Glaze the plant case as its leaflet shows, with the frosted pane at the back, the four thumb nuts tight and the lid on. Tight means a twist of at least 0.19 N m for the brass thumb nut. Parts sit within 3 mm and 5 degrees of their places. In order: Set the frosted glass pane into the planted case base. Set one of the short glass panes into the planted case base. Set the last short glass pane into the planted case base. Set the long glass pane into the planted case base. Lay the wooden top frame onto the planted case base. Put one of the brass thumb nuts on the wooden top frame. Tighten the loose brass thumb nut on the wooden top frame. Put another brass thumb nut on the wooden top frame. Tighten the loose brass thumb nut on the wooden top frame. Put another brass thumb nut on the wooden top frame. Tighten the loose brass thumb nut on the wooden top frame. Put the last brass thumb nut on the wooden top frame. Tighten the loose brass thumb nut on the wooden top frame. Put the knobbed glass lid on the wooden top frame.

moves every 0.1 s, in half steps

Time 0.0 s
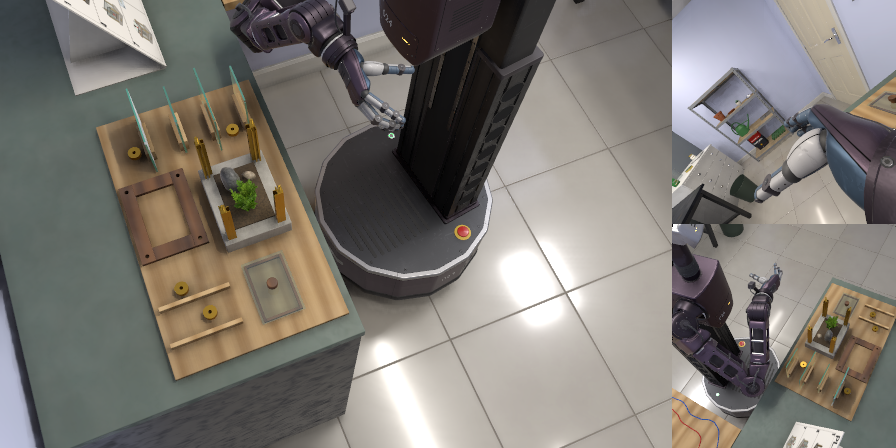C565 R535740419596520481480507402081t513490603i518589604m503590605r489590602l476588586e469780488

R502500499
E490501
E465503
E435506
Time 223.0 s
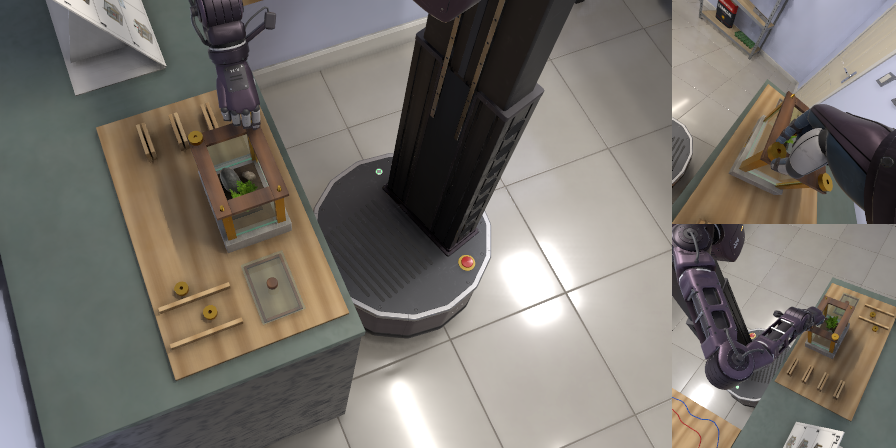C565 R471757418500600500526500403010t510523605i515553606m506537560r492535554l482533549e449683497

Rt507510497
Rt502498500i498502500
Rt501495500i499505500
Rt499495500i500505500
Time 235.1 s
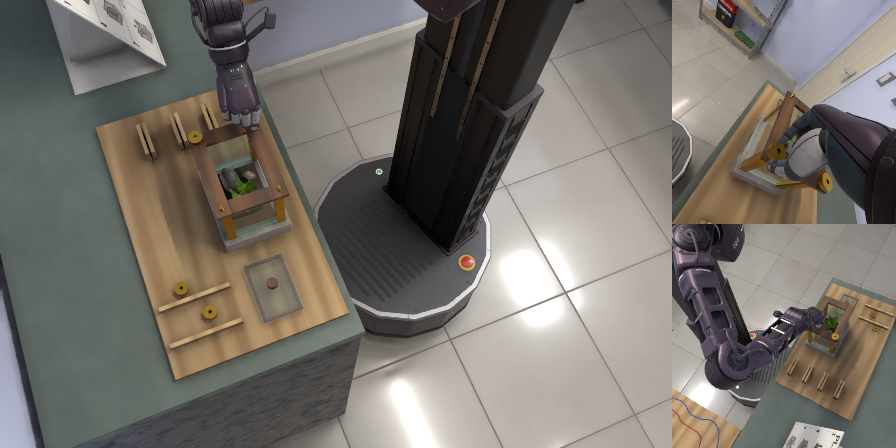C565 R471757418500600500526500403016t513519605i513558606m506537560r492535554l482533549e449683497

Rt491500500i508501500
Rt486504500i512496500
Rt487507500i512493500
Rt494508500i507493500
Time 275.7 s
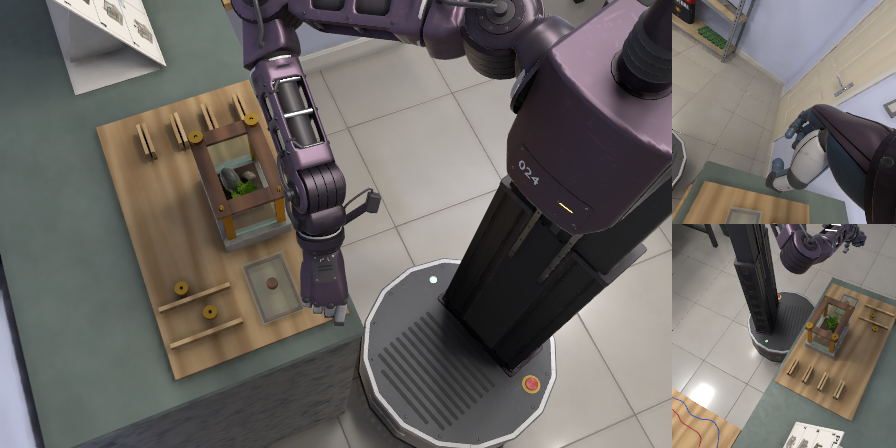C565 R506748333500600500512500401020t514517590i514562592m505537562r491534556l482532550e485682416

hold
hold
hold
hold
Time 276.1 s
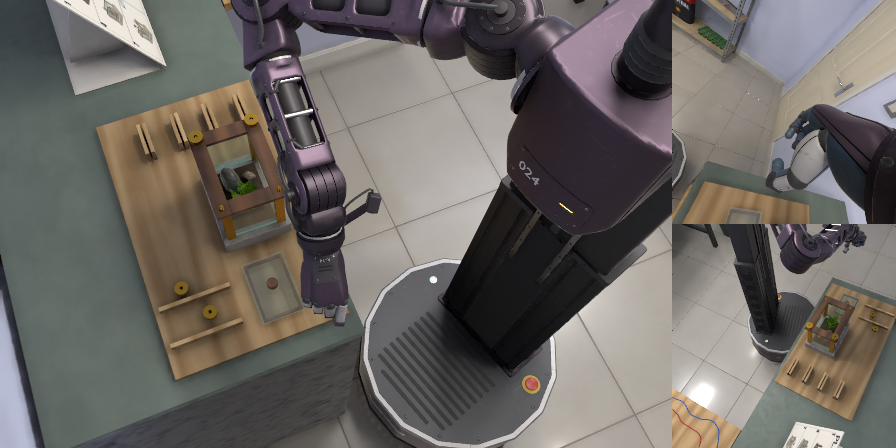C565 R506748333500600500512500401020t514517590i514562592m505537562r491534556l482532550e485682416

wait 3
Rt500500501i500501501
Rt500497505i499505506
Rt500489512i498515512
Rt501479513i499522511
Rt501478508i500518506
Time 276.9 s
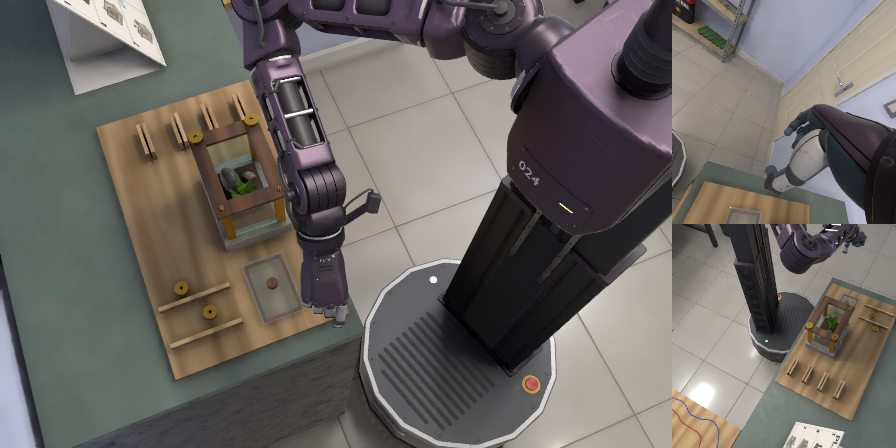C565 R506748333500600500512500401032t514510599i512573602m505537562r491534556l482532550e485682416

Rt499484501i501511500
hold
Rt498497499
hold
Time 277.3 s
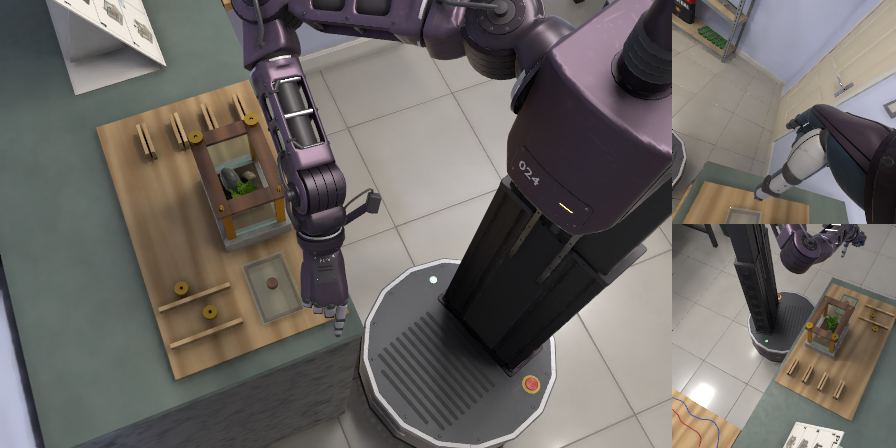C565 R506748333500600500512500401060t512490603i513588604m505537562r491534556l482532550e485682416

hold
hold
R482512503500514500500t500514501i500491501
R461526508500528500500t500516501i500488501
R445534510500536500500t500514501i500486501
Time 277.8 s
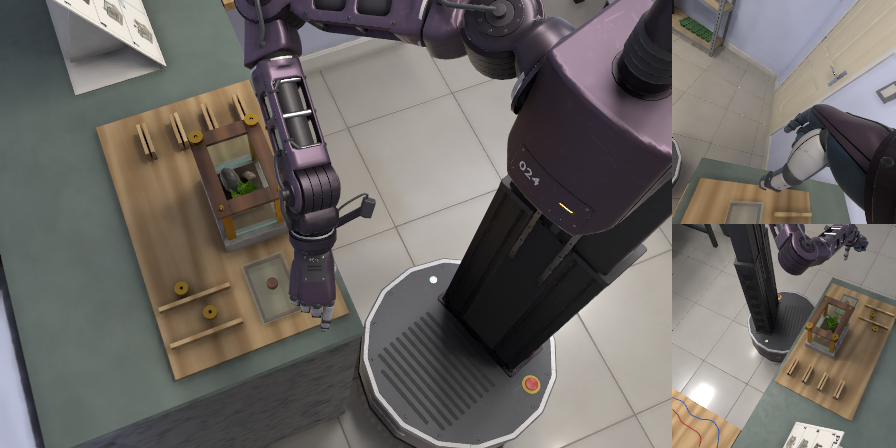C565 R501751334500600500500500400042t512503605i513578605m505537562r491534556l482532550e486683417

R441536511501538502500t500511500i500488500
R443538511501538502500t500506500i500488500
R441538511500540500500t500505500i500496500
R440536509500540500500t500503500i500495500
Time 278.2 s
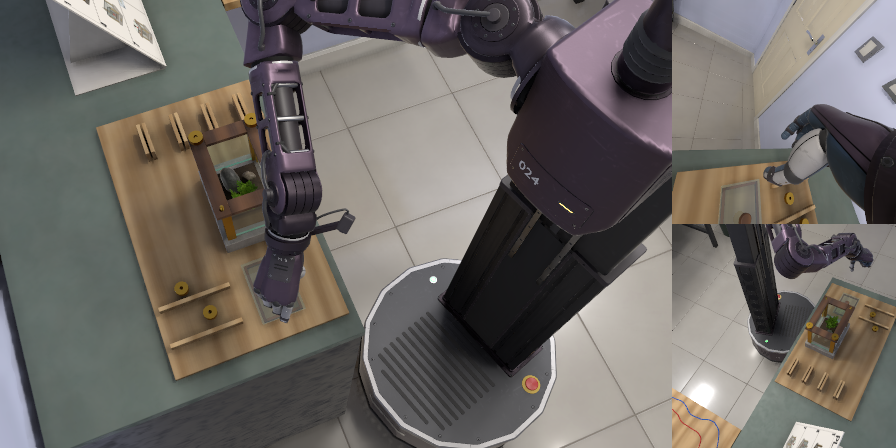C565 R488759337501600500472501404029t512511605i513567605m505537562r491534556l482532550e488686419

R440536509501540502500
R443538511501538502500t500503500i500497500
R443538511501538502500t500503499i500496499
R443538511501538502500t501512498i501488498m500500498r500500498l500501499
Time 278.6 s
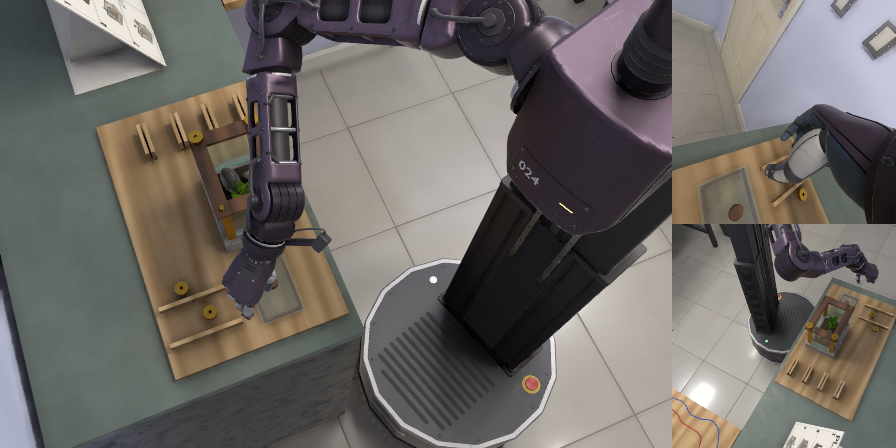C565 R476767339501600500447501415022t513515604i513562605m505537562r491534556l482532550e489691419

R445538510499540502500t500501500i500501500m500499500r501500500l500501500
R445540510501540502500m500500501r500500501
R445542510500540500500m500500501r500500501
R447544510500538500500e503526474
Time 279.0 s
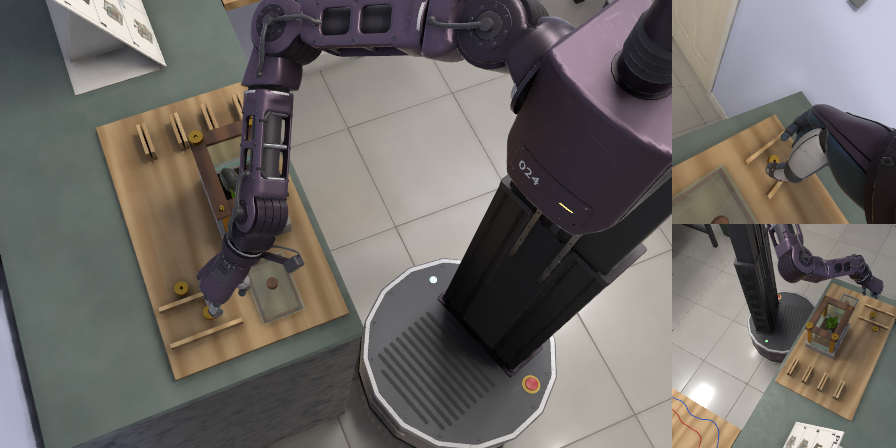C565 R464776342501600500425501434022t512515605i513564605m505536563r492534556l482533550e491697415

R451548510501538502500
R454552507501538502500
R462554507501540502500
R474548504501534502500
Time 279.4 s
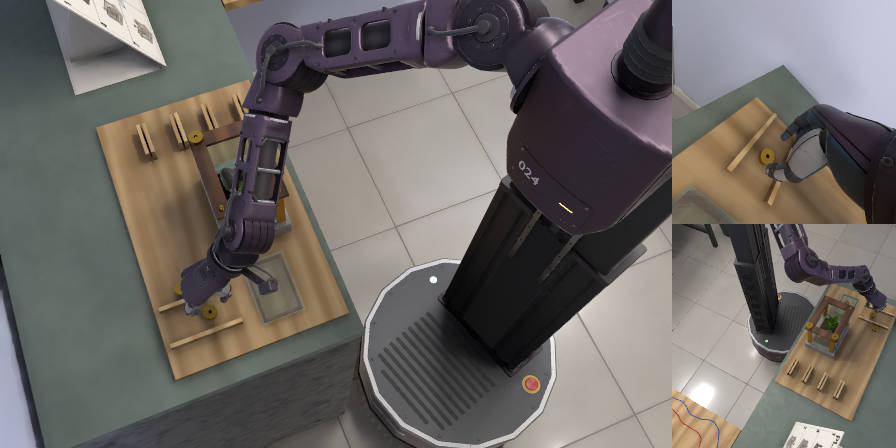C565 R454787343501600500410501457023t512515605i513564605m505536562r492534556l482533550e492704409

R488540502501524502500
R496522501501512502500
hold
hold
R501500498500500500500
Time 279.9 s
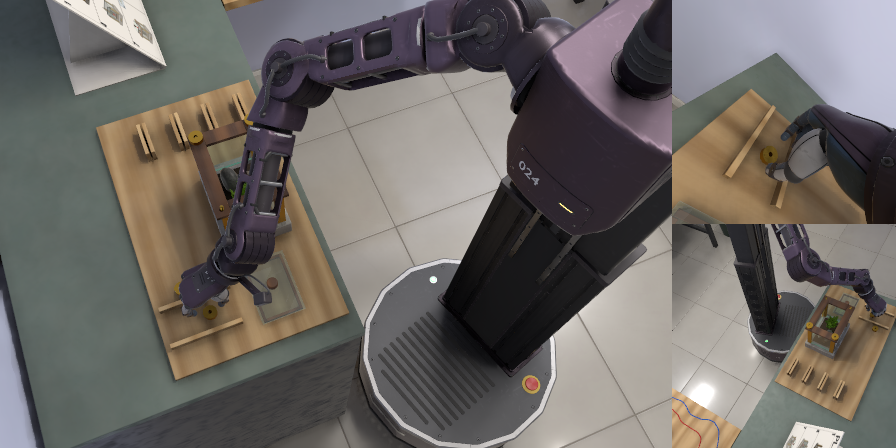C565 R453791344500600500407500464023t512515605i513564605m505536562r492534556l482533550e494709405

R501500498
hold
R502504499
R502516499
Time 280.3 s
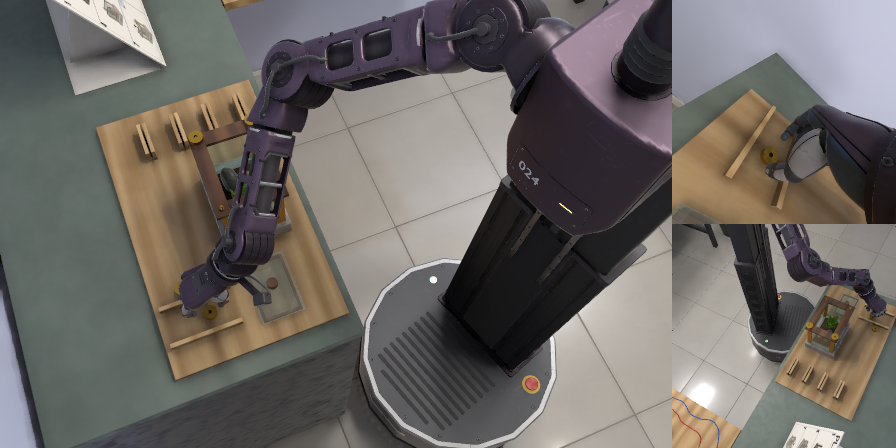C565 R453791344500600500407500464023t512515605i513564605m505536562r492534556l482533550e494709405

R502524499
R502524499
R502516501
R502508499
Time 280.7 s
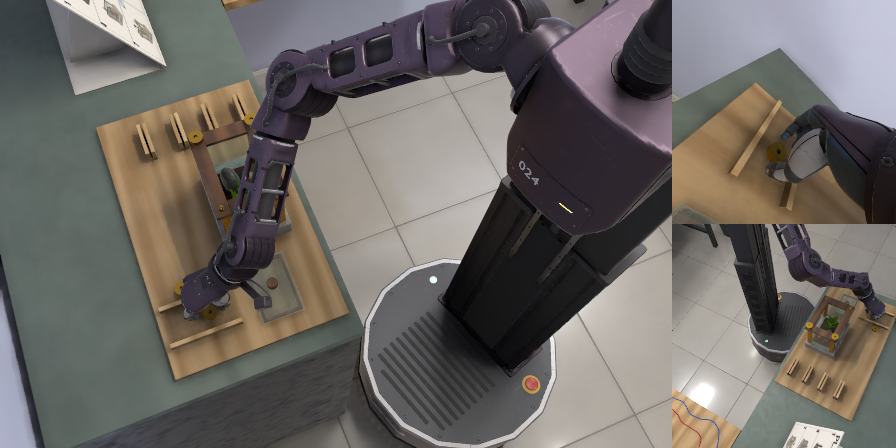C565 R453796344500600500407500464023t512515605i513564605m505536562r492534556l482533550e496712403

hold
hold
hold
Rt500506500i500495500
hold
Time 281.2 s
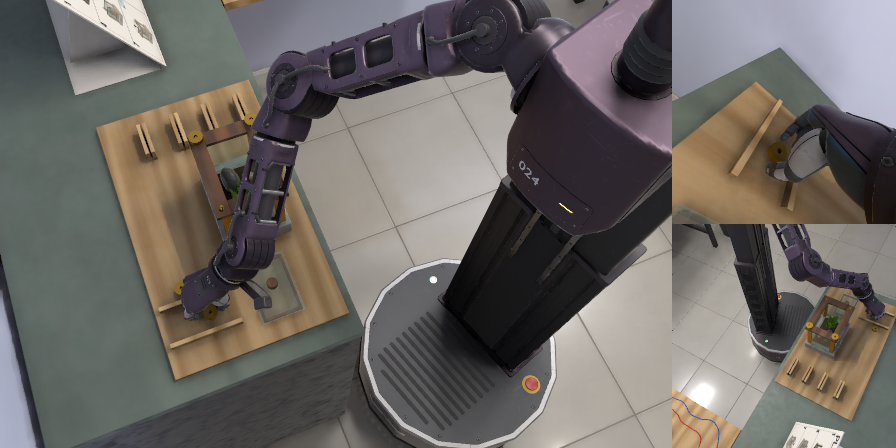C565 R453796344500600500407500464022t512516605i513563605m505536562r492534556l482533550e496712402

Ri500495500
Rt500505500i500495500
Rt500505500i500495500
Ri500495500
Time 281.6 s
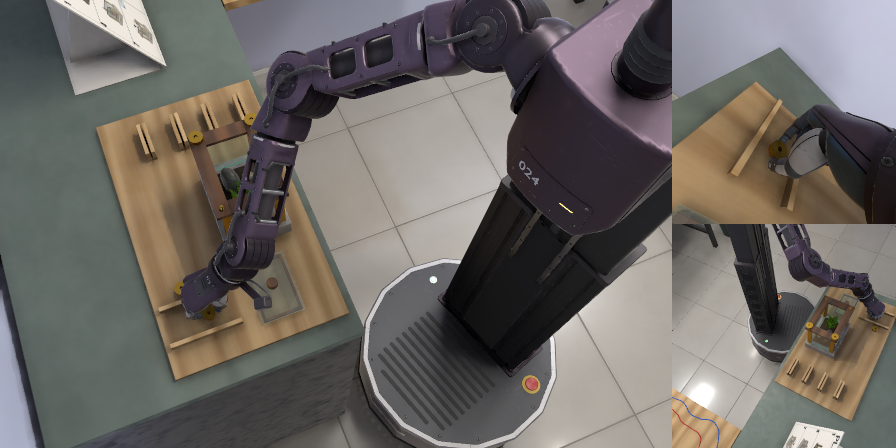C565 R453796344500600500407500464012t512522605i513557606m505536562r492534556l482533550e496712402

Rt500501500i500499500
Rt501505498i501495498m500500499r500500499
Rt501509497i501491497m500500497r500500497l500500498
Rl501500498
Rm500500497
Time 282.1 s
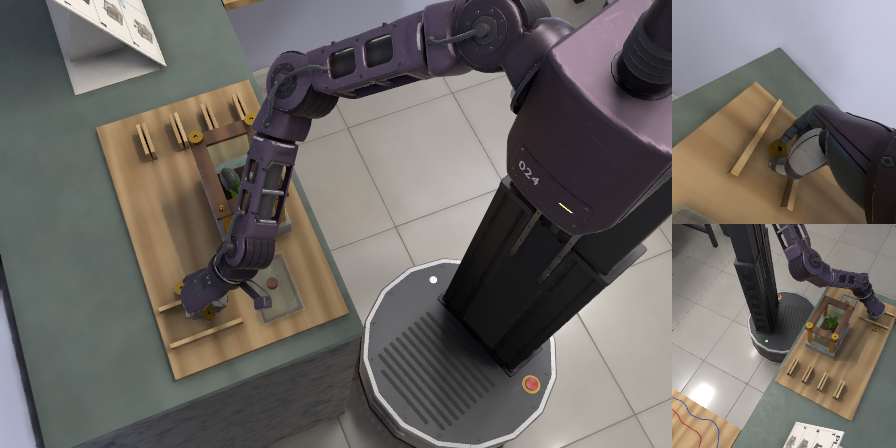C565 R453796344500600500407500464010t513523604i513556605m505537561r492534554l482533549e496712402

Rm500500497r500500498l501501498
Rr500500498l500500498
Rm500500497r500500498l500500498
hold
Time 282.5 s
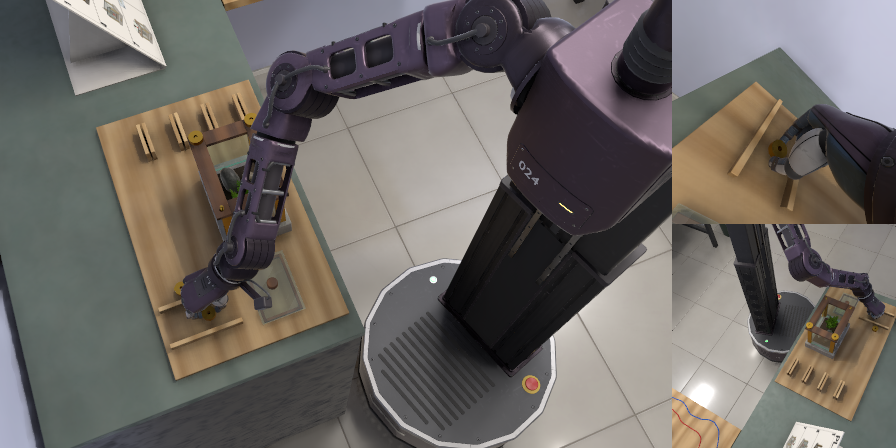C565 R453796344500600500407500464010t513523604i513556605m505537556r492534551l482534546e496712402

R502494501m500500497r500500498l500500498
R505472503500494500500
R509444508500484500500e480458539
R516426518500474500500m500501499r500501498l500501499e477442557
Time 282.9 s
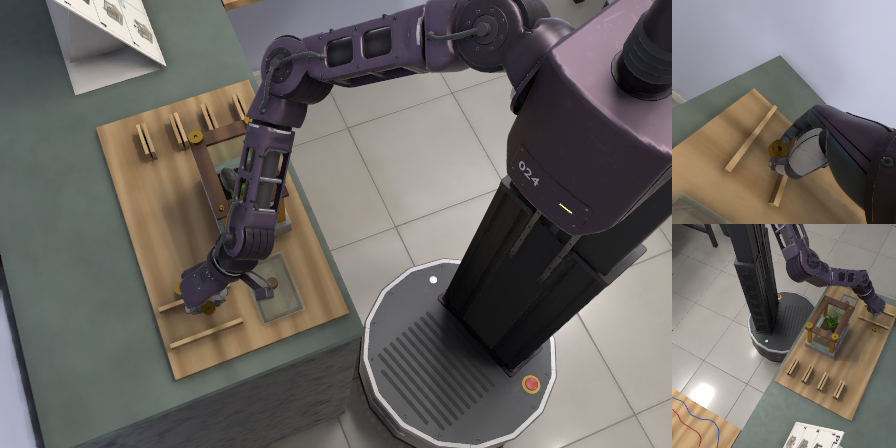C565 R454789345500600500410500457010t513523604i513556605m505537554r492534549l482534544e494708406

R523420529500466500500e481432570
R530422537500462500500e491430574
R533424542499462498500e496428570
R536426544499462498500
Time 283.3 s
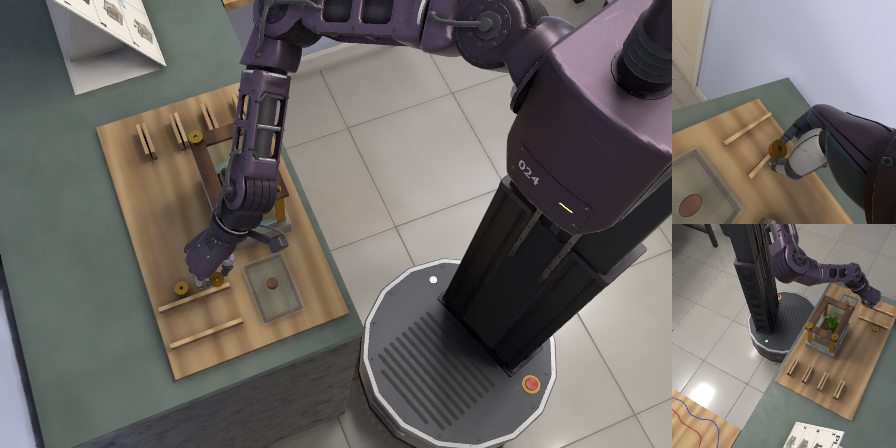C565 R459773353500600500424500436011t513523604i513556605m505538553r492535548l482535544e491694421

R536428545499462498500t500508498m500500499r499501499l500501499
R539430547500462500500
R540432549500462500500
R540432551499462498500
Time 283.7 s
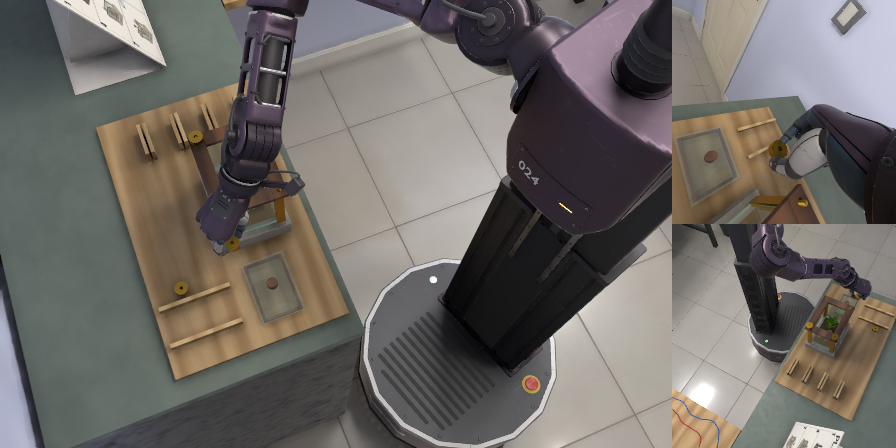C565 R467759363499600500443500418011t512523604i513556605m506537552r491535547l481536543e495680434

R540434551499462498500
R541434553499460498500
R543440554499460498500
R547448559500462500500
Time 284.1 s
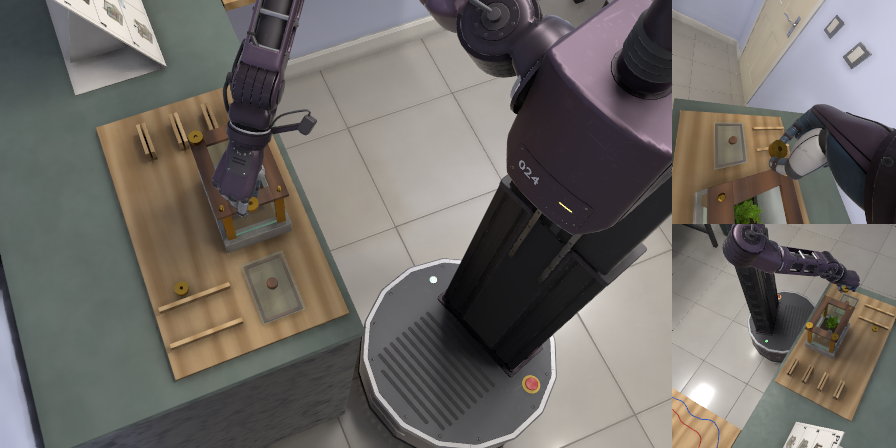C565 R475746374500600500468500405011t512523604i513556605m506537552r491535547l481536543e503668446

R549466560500462500500
R545502553500462500500
R535538540499462498500
R519556523499468498500
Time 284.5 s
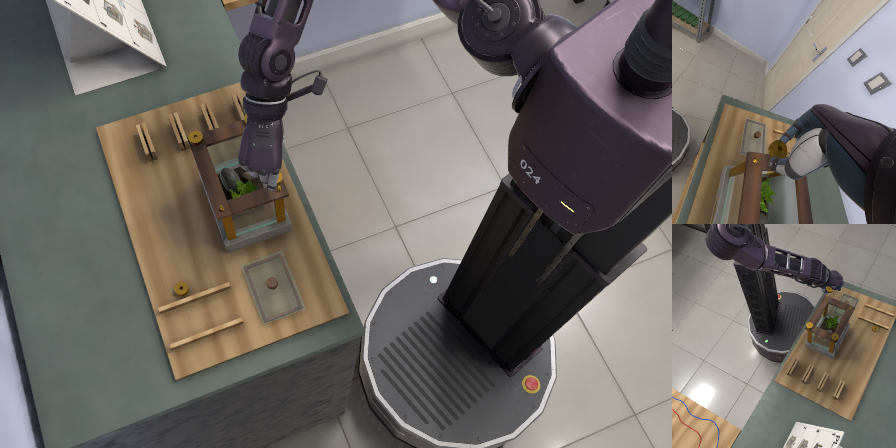C565 R483748385500600500493500400011t512523604i513556605m506537552r491535547l481536543e510663452

R507550508500476500500
R502530499500486500500
R503510497
hold
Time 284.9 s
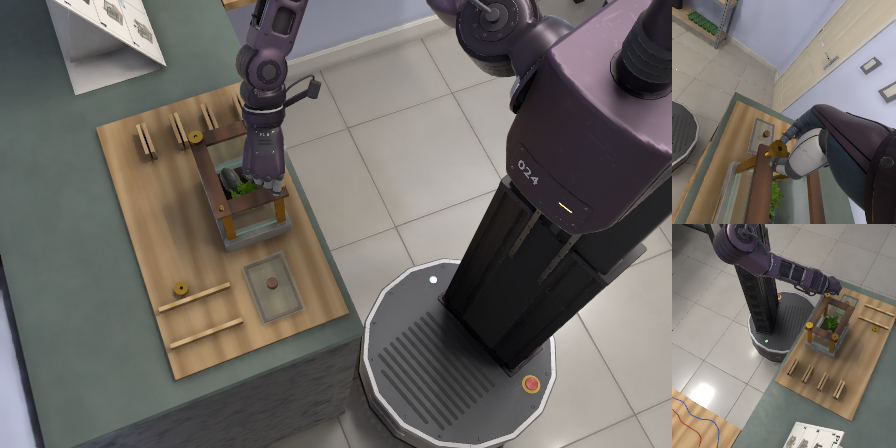C565 R483754386500600499502499400011t512523604i513556605m506537552r491535547l481536543e507666449

hold
hold
R501500498
R502504501
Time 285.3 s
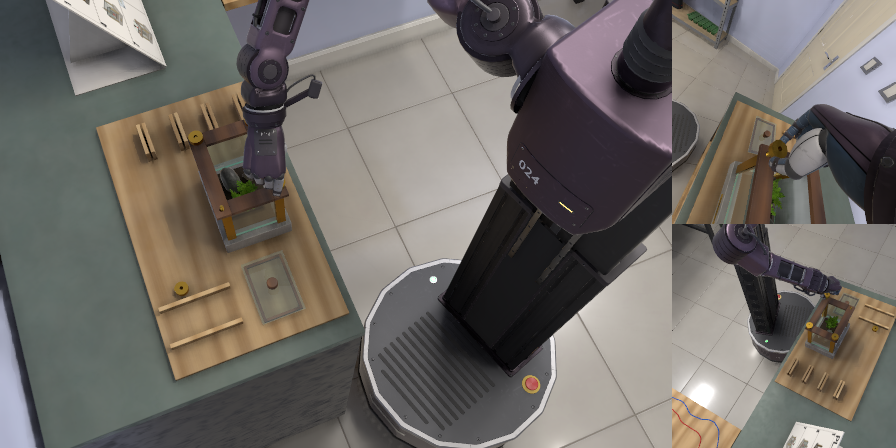C565 R484754386500600500502500400011t512523604i513556605m506537552r491535547l481536543e507666449

R504506501502506499500
R504504501502514499500
R504502499501524502500
R502504501501534502500
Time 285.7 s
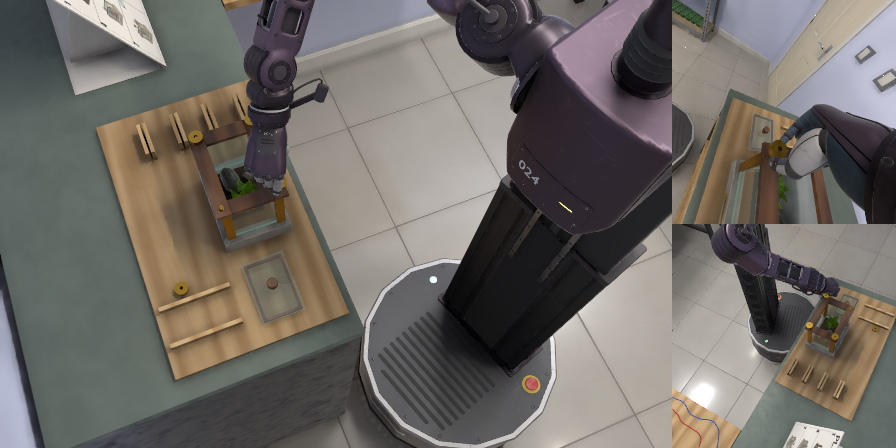C565 R484755387500600500489500401011t512523604i513556605m506537552r491535547l481536543e508665450

R502504499502536499500
R503502497500532500500
R503500495500530500500
R503502495500528500500
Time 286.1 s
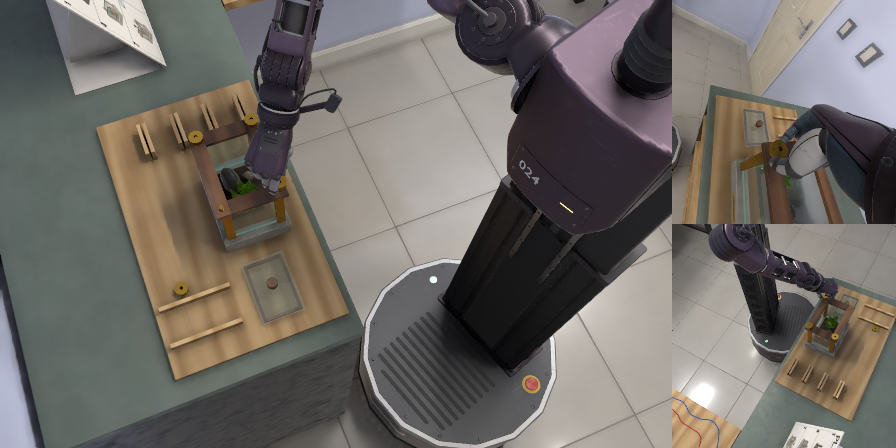C565 R484756387500600500467501406011t512523604i513556605m506537552r491535547l481536543e509664451

R501506496500526500500
R501508496500516500500
R501500498500498500500
hold
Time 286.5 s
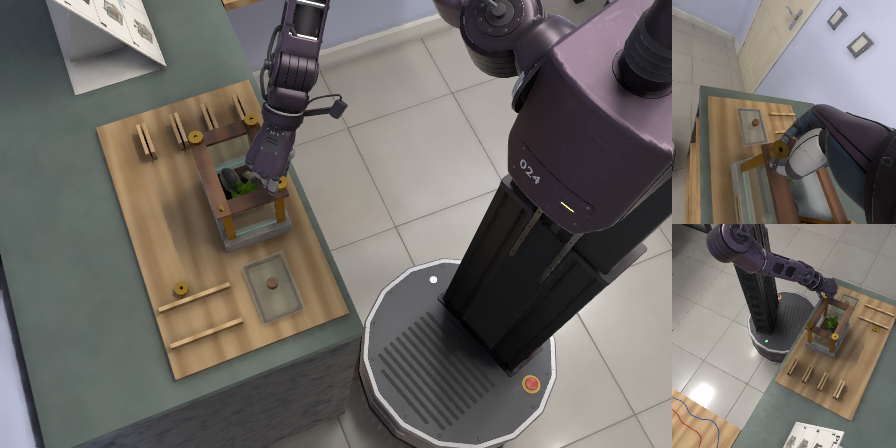C565 R485756387500600500461500408011t511523604i513555605m506537552r491535547l481536543e510665452

Rt503509498i501493499r500501500
hold
hold
hold
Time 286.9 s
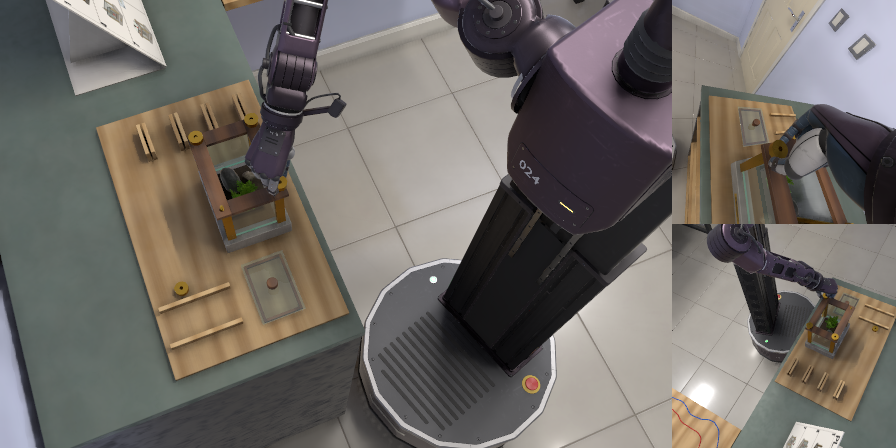C565 R484756387500600500462500408011t512523604i513555605m506537552r491536547l481536543e510665451

R501498498502490499500t501507499i501494499
R501494498502478499500t501505499i501495499m500500501r500500501l501499501
R501494498500472500500m500500502
R501494496500472500500r500499501
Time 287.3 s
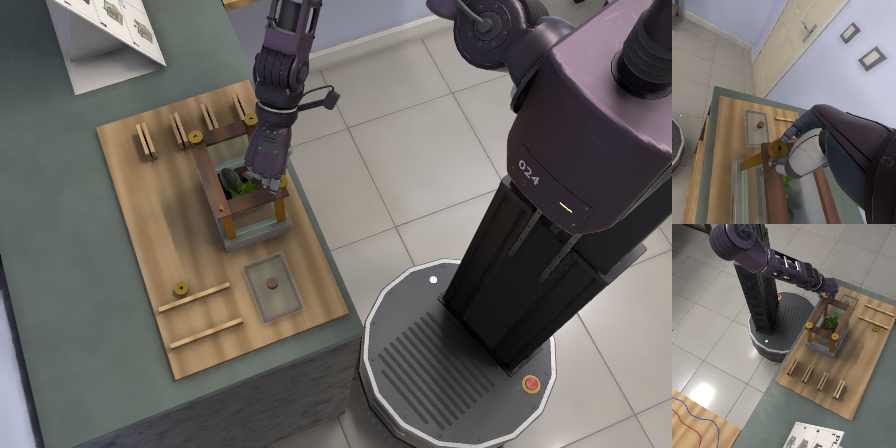C565 R484755387500600501476501403011t513523604i513556605m505537554r491536548l482535544e508663450

R501496496500472500500t501506499i501494498l500500501
R503496495500468500500
R503496495498470501500
R503496495498474501500
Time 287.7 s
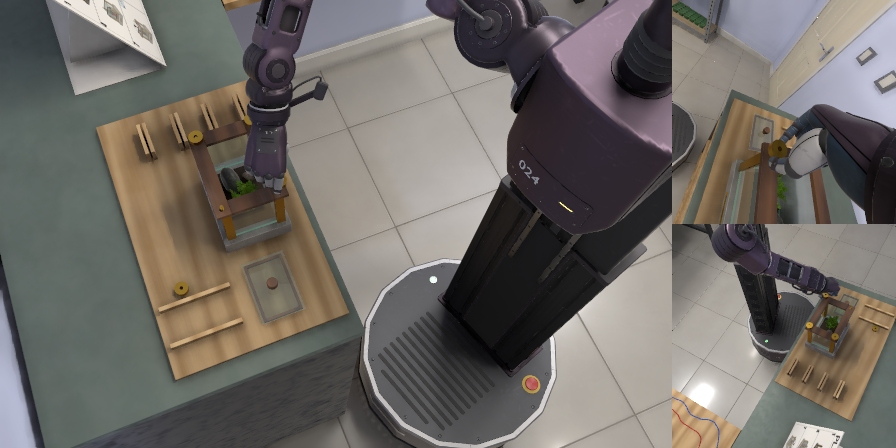C565 R484754387500600500496500400011t513523604i513556605m505537554r491535548l482535544e507664450

R503498495500482500500i500494499
R501498496
Rt501507498
Rt500508498i501492498l500500499
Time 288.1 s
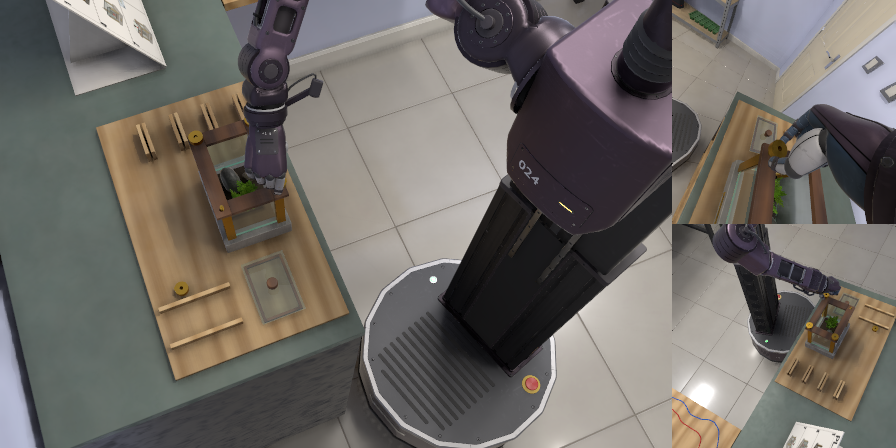C565 R484754386500600500502500400011t513524604i512556605m506537554r491535548l482535544e507665449

hold
Ri501491498m500500499r500501499
R501502498
R501506498500502500500t501508498
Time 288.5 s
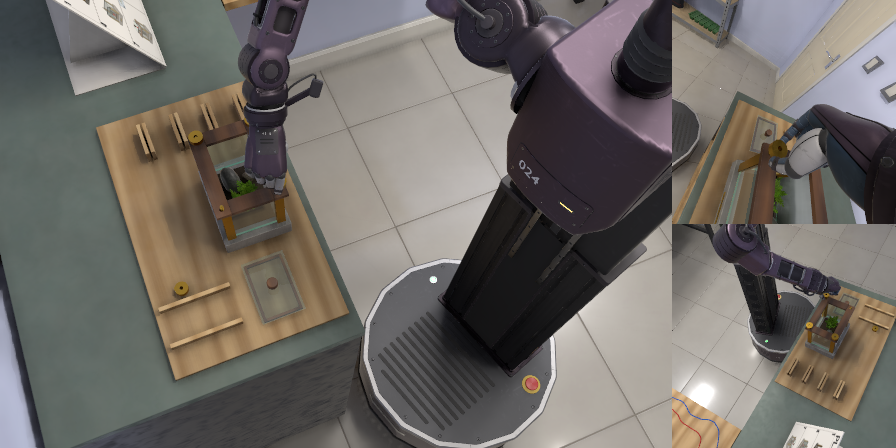C565 R484755387500600501502501400010t512524604i512556605m506537553r491536548l481535543e507665449

R501506498500514500500
R501504498501526502500
R501504498501534502500
R503502497500534500500
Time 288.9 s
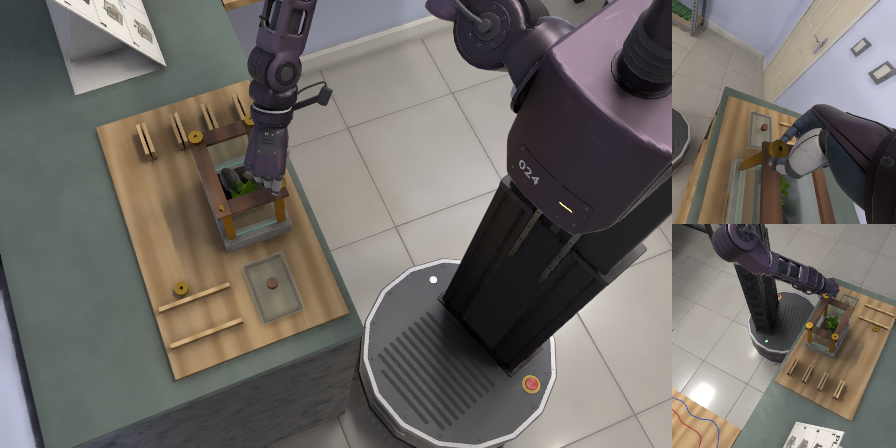C565 R484756387500600501483501401010t512524604i512556605m506537553r491536548l481535543e507664449

R503502497500530500500
R503502497500526500500
R503502495500524500500
R503504495500522500500
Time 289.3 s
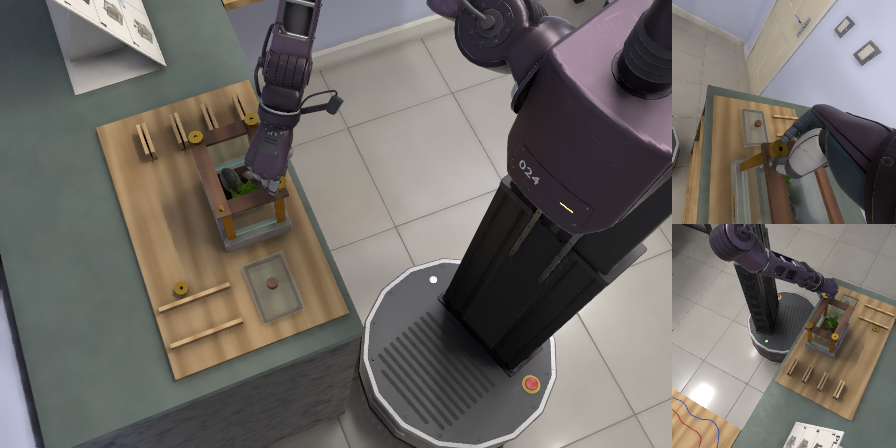C565 R484756387500600500466500406010t512523604i512555605m506537553r491536548l481535543e508664450

R501506498500520500500
R501508498500514500500
R501500498500494500500
hold
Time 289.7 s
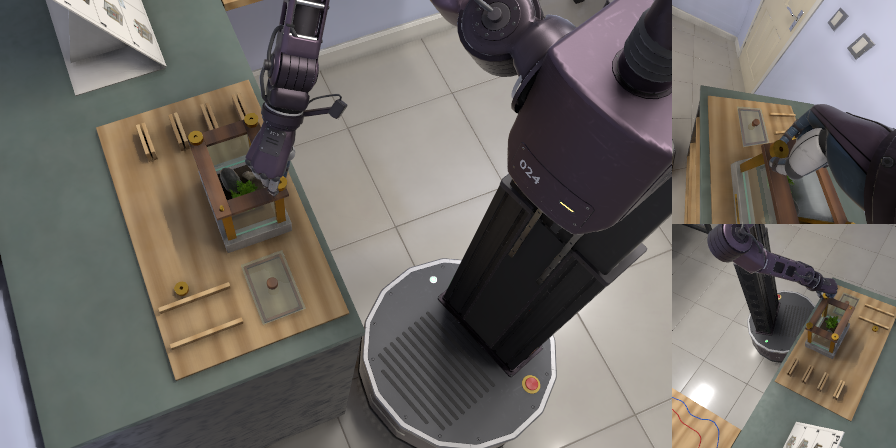C565 R485756387500600500463500407010t512523604i512555605m506537553r491536548l481535543e509665451

hold
hold
hold
hold
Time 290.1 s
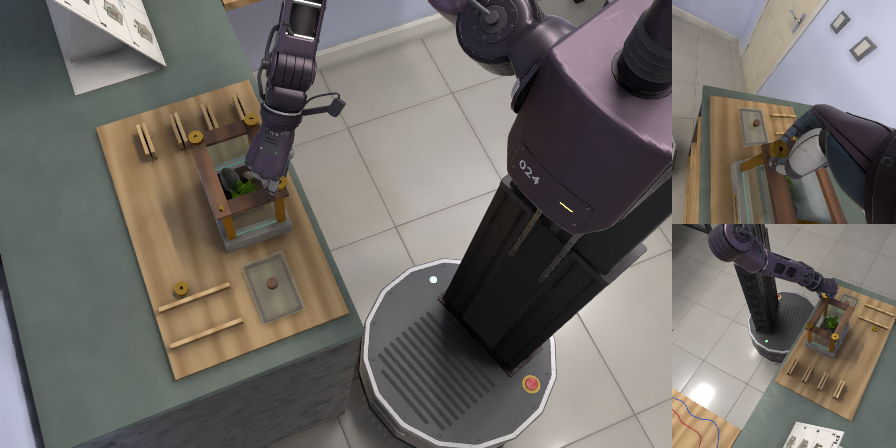C565 R484756387500600500463500407010t512523604i512555605m506537553r491536548l481535543e509664451

R501496498502490499500t501506499i501494499
R501492498502480499500t501504499i501496499m500500501r500499501l501500501
R503494497500476500500m500500502r500499502
R501496496500476500500m500500503l501499502
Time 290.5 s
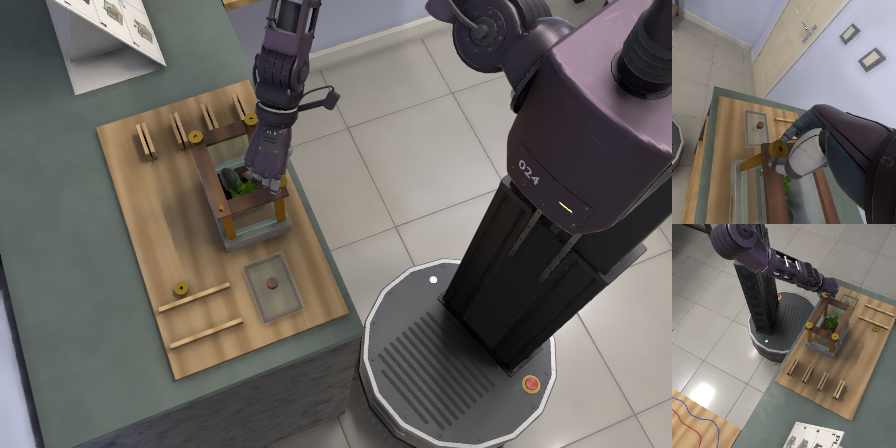C565 R484755387500600501476501403011t512523604i513555605m506537555r491535549l482535544e507662449

R501496496500476500500r500500502
R503496495500472500500
R503496495500470500500
R503496495500472500500
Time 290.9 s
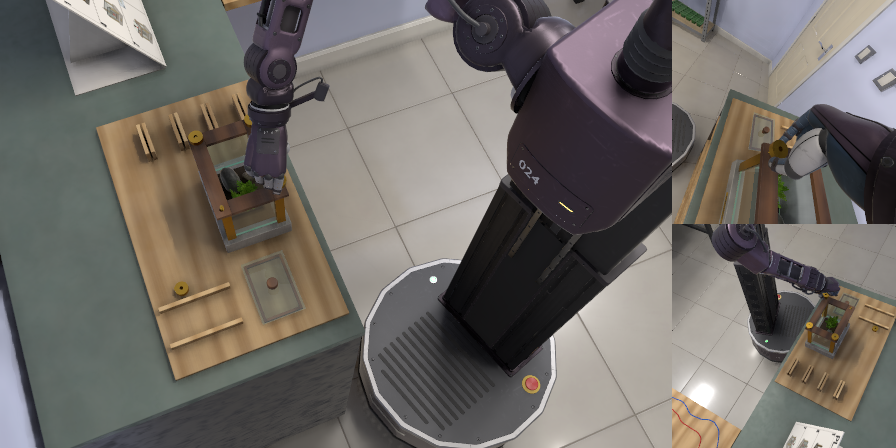C565 R484754387500600501492501400011t512523604i513556605m506537556r492535550l482534545e507663449

R501496496500480500500
R501498496500490500500
hold
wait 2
R503500497
